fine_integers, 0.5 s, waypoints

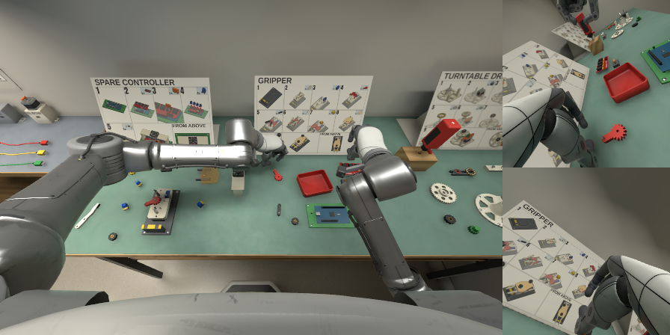R 550 -307 1042, 49 -9 -87, 85 -15 50, 7, tips 17 34 122, 18 68 124, 7 47 80, -11 43 71. L 589 -84 905, 5 -7 -100, -44 89 -8, 10, tips 17 -32 122, 18 -70 124, 7 -47 80, -11 -43 71. Base. Head 0 55. Camera 128 -2 1531, 57 0 -82, 0 -100 0
55047,-30708,104174,20688,17389,4653,681,1699,3431,12228,1813,6781,12353,697,4681,8004,-1074,4336,7119,58939,-8364,90461,-7072,30220,-1169,1032,1660,-3196,12237,1810,-6995,12391,711,-4702,8017,-1080,-4334,7143,0,0,0,8,9591

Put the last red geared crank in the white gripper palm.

54951,-30652,104228,20684,17401,4671,658,1760,3510,12233,1799,6786,12348,688,4680,7947,-1071,4304,7097,59259,-9056,89158,-6792,30548,-903,1016,1693,-3201,12240,1807,-6996,12386,708,-4739,7949,-1080,-4320,7078,-3,6,-2,30,9593
